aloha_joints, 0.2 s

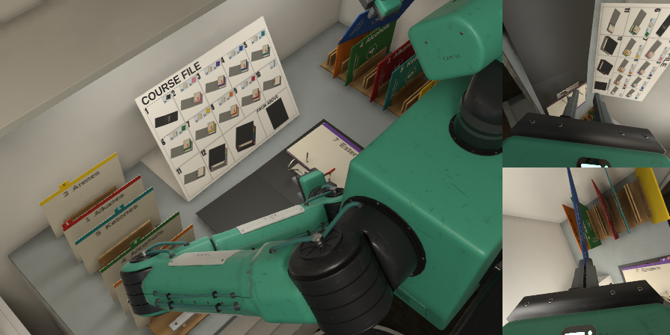R joints 91 78 -98 119 60 -83 -29, 531 -481 1167, 32 -32 -89, -89 22 -40, 2. L joints 50 19 -107 127 -9 -90 5, 371 -53 1008, 71 -33 -63, 62 -15 77, 28. Torso joints 835. Base. Camera -86 574 2086, 42 -43 -79, -72 -70 0
[0.869, 0.328, -1.874, 2.224, -0.164, -1.578, 0.090, 0.26, 1.593, 1.368, -1.712, 2.077, 1.045, -1.442, -0.508, 0.02, 0.835, 0.000, 0.000, 0.000]

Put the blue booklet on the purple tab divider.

[0.866, 0.327, -1.877, 2.220, -0.169, -1.576, 0.092, 0.26, 1.595, 1.307, -1.679, 2.125, 1.228, -1.642, -0.311, 0.00, 0.838, 0.000, 0.000, 0.000]
